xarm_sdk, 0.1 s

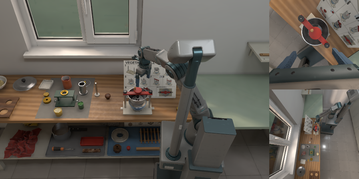R 362 361 307, 0 2 -100, 85 -53 -1, 110. Base. Camera -811 312 1272, 74 7 -67, 10 -99 1
arm.set_servo_cartesian([362.3, 361.4, 306.9, -179.3, -0.6, 57.8])
arm.set_gripper_position(850)
base.move(0.0, 0.0, 0.0)

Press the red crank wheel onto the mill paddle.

arm.set_servo_cartesian([354.9, 351.2, 314.3, -179.3, -0.3, 57.7])
